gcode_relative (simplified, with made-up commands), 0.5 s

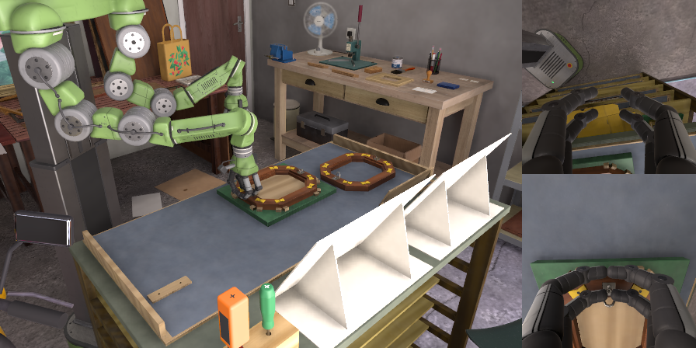R 571 -2 935, 0 0 -100, -87 50 0, 0, tips 19 -8 130, 18 5 130, -18 10 131, -18 -10 131. L 368 424 984, 0 0 -100, 67 75 0, 32, tips 19 24 146, 18 -24 147, -18 -24 147, -18 24 147. Base. Camera 1038 -1098 1633, -31 83 -46, 94 34 -2

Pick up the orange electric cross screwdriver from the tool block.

T1 G91 G1 X0.0 Y0.0 Z-0.5 A0.0 B0.0 C0.0 S20.6
T1 M100 (thumb) 0.0 -8.1 1.3
T1 M100 (index) 0.0 10.4 1.4
T1 M100 (middle) 0.0 9.2 1.1
T1 M100 (ring) 0.0 -9.4 1.4
